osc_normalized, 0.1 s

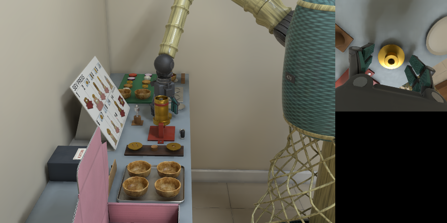R 562 -410 28, 0 0 -100, -97 -23 0, 88. Base. Camera 938 1152 735, -22 -89 -40, -97 24 -1

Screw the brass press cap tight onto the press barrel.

[-0.001, -0.005, -0.017, 0.000, 0.000, 0.000, -0.58, 0.000, 0.000, 0.000]
